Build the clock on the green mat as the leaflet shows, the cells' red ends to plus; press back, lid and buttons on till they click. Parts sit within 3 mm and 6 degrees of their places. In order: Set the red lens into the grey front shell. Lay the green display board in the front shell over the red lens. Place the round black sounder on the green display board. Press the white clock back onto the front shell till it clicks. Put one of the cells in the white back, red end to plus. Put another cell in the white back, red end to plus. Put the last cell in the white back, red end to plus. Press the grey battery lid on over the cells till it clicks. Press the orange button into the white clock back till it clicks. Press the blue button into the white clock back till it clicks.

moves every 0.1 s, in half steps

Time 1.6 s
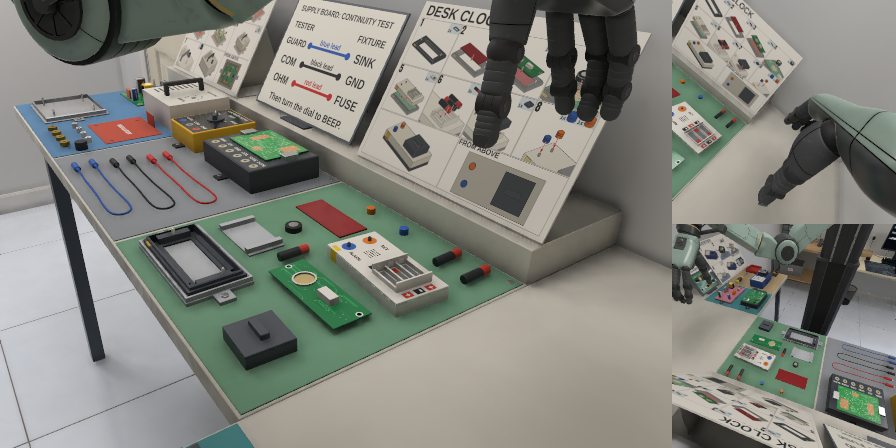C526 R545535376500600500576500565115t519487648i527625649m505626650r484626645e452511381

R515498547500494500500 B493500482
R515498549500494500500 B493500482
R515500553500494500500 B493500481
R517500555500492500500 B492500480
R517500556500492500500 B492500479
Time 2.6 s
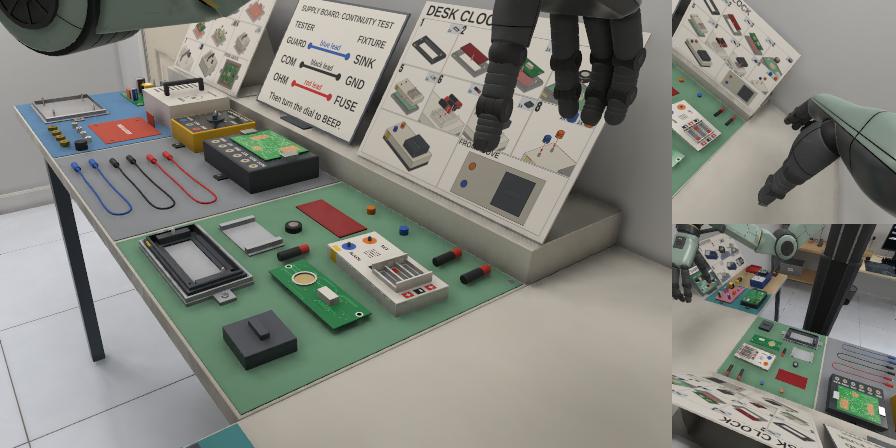C526 R545535374500600500577500564115t519487648i527625649m505626650r484626645e449509376

R520498566500492498500 B491500476
R521500568500490498500 B491500476
R520500569500490500500 B491500476
R521500571500490500500 B491500476
R523500572502490500500 B490500476
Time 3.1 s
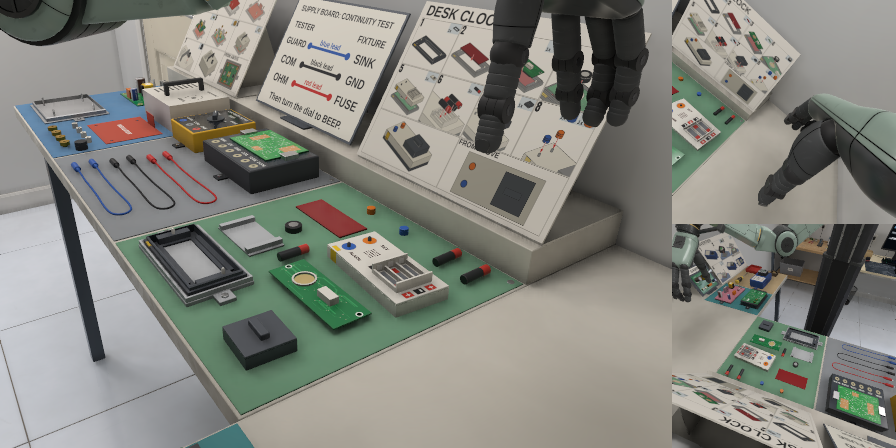C526 R545535373500600500576501564115t519487648i527625649m505626650r484626645e448506374

R522498572502492500500 B490500476
R519498570500492498500 B491500475
R521500569500490498500 B491500475
R522500571500490500500 B491500476
R522500573500490500500 B491500477
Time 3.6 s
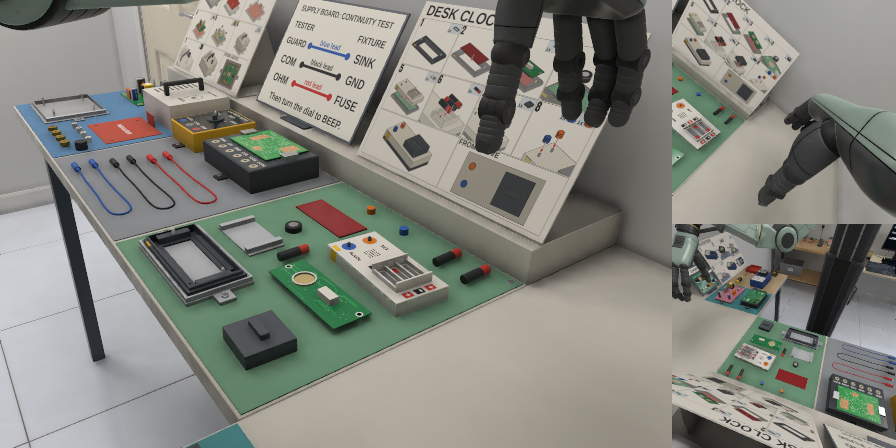C526 R545535373499600500577501564115t519487648i527625649m505626650r484626645e447503371

R521500572500490498500 B491500477
R520500570500490498500 B491500477
R519498568502492500500 B491500477
R518498568502492500500 B491500478
R519498566500492500500 B491500479
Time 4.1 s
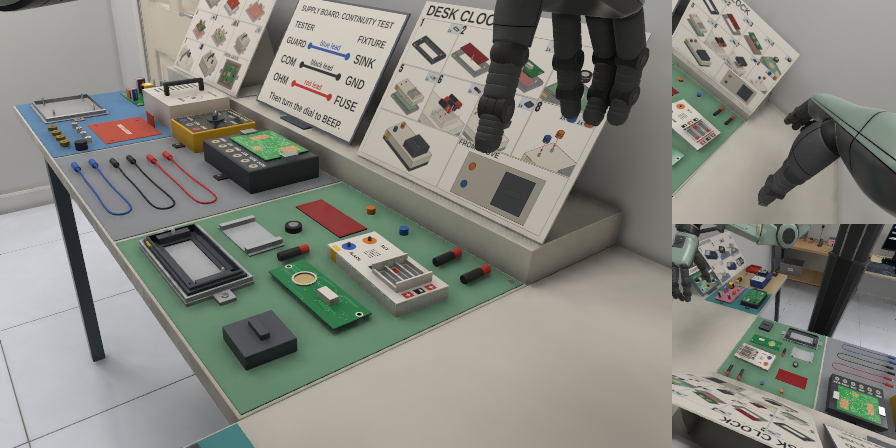C526 R545535373500600500577500564115t519487648i527625649m505626650r484626645e445500370

R520500565500490500500 B492500479
R519500563500490498500 B493500480
R518500562500492498500 B493500481
R516500560502492500500 B492500482
R515500558502492500500 B493500482
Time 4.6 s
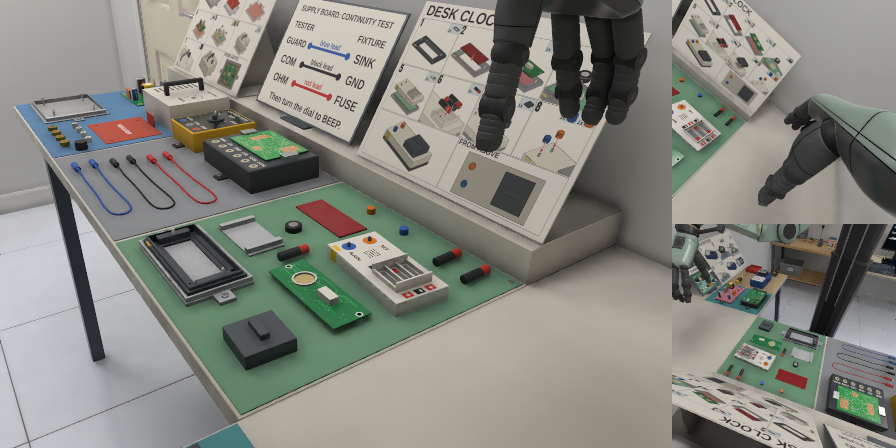C526 R545535374500600500576500565115t519487648i527625649m505626650r484626645e444495369

R514498554500494500500 B494500483
R515498552500494500500 B494500484
R513500550500494500500 B494500485
R511502549499494498500 B494500487
R512498544499494498500 B495500488
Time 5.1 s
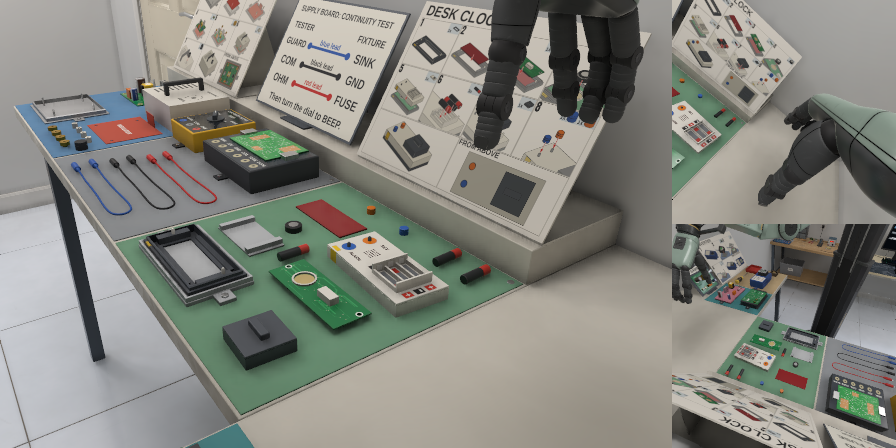C526 R545535375500600500576500565115t519487648i527625649m505626650r484626645e443492369

R510498541500494500500 B496500488
R510500535502494499500 B496500489
R510502533502496499500 B496500491
R507500531500496500500 B497500492
R505498530500496500500 B497500493
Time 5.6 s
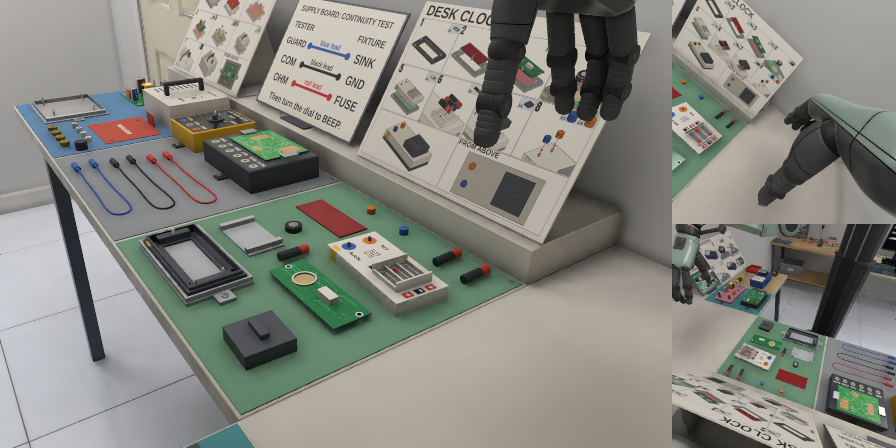C526 R545535377500600500575500566115t519487648i527625649m505626650r484626645e443489369

R505498526 B498500495
R504500522500498500500 B498500496
R503500518500496500500 B499500497
R501500513
R500500511
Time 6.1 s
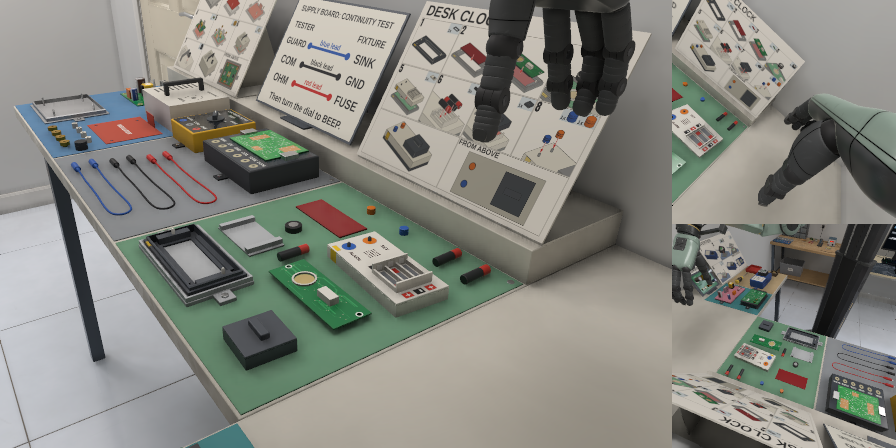C526 R546535380500600500574500567115t519487648i527625649m505626650r484626645e443488370

R498502512 B500500499
R496500510500498500500 B501500497
R495500509 B502500495
R495500509 B503500494
R493500514500498500500 B504500492
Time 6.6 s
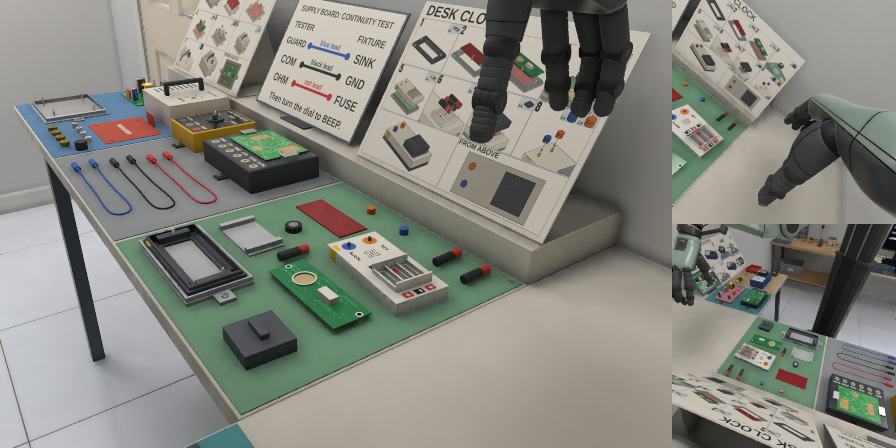C526 R545535379500600500575500566115t519487648i527625649m505626650r484626645e442490370

R491500519500496500500 B505500490
R488502523500496500500 B506500489
R486500528500496500500 B507500487
R487500534500496500500 B508500485
R484500538500496500500 B509500484
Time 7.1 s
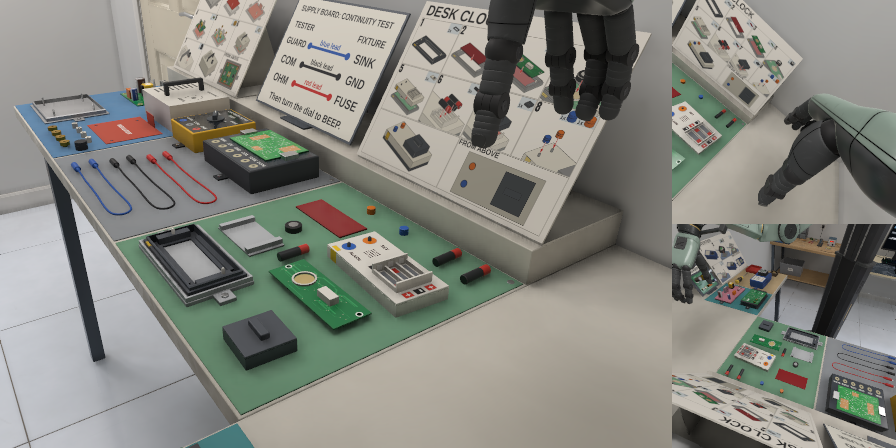C526 R545535376500600500576500565115t519487648i527625649m505626650r484626645e443496368

R484500541501494502500 B509500483
R483502548501494502500 B509500482
R481500552500494500500 B510500480
R479500554500492500500 B511500479
R480500556501492502500 B511500479
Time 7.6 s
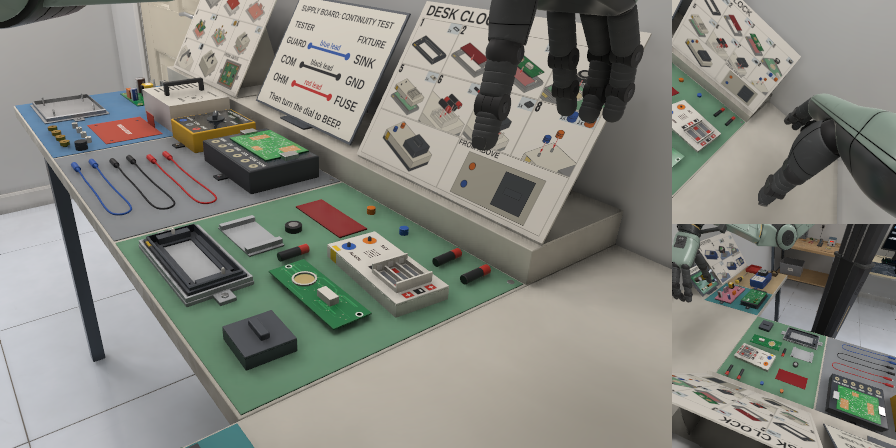C526 R545535374501600500576500565115t519487648i527625649m505626650r484626645e444502367

R481502559501492502500 B511500478
R479500563500492500500 B511500477
R476500564500490500500 B512500477
R478500566501490502500 B512500476
R479500566501492502500 B512500476
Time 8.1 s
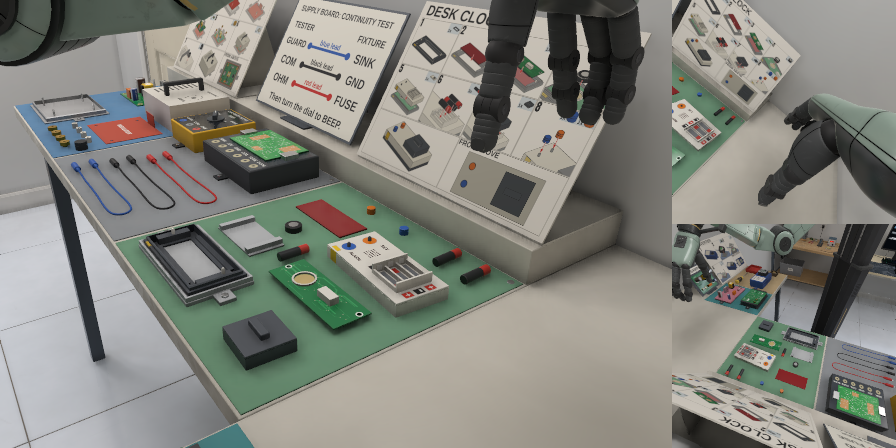C526 R545535373500600500577500564115t519487648i527625649m505626650r484626645e446508365

R480500567500492500500 B512500476
R478500570500490500500 B512500477
R477500570501490502500 B512500477
R480500569501490502500 B512500477
R480500567501490502500 B511500477
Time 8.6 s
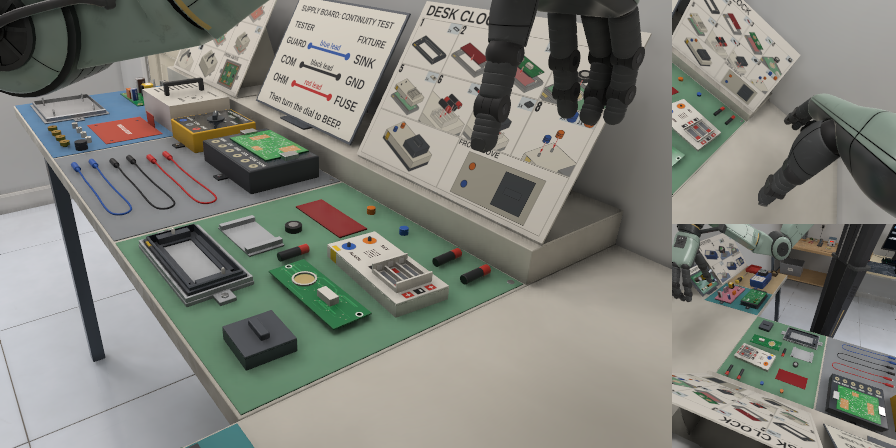C526 R545535373500600499577500564115t519487648i527625649m505626650r484626645e448513364

R481500565501490502500 B511500479
R481500564500492500500 B511500480
R481500563500492500500 B510500480
R483500559501492501500 B509500481
R484500556501492501500 B509500483
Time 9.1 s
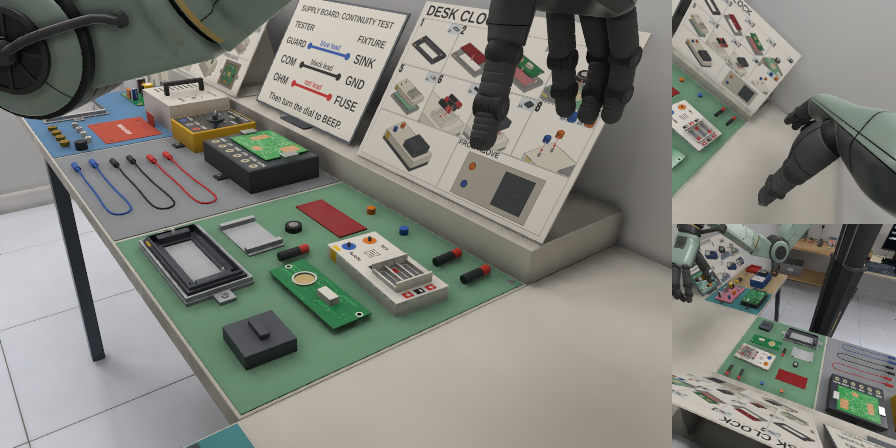C526 R545535375500600500576500565115t519487648i527625649m505626650r484626645e449517362

R485500554501492499500 B508500484
R487500549501494499500 B507500485
R488498544500494500500 B507500487
R488500541501494501500 B506500489
R491500538501494501500 B505500491
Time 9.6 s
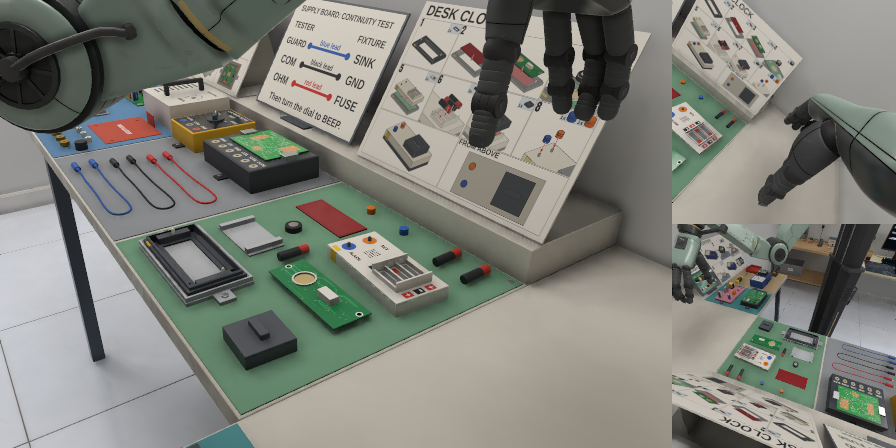C526 R545535377500600500576500565115t519487648i527625649m505626650r484626645e450519362

R494500533500494500500 B504500492
R494500527 B503500494
R494500522500498500500 B502500496
R495498517 B501500498
R498500511500498500500
